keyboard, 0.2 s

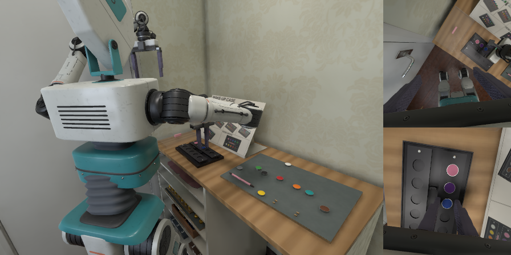R 36 442 930, 0 100 0, 87 0 50, 34. L -227 44 997, 0 100 0, 97 0 -25, 128. Base. Camera 480, -2 33 94, 100 7 0

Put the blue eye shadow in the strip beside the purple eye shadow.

R> z5
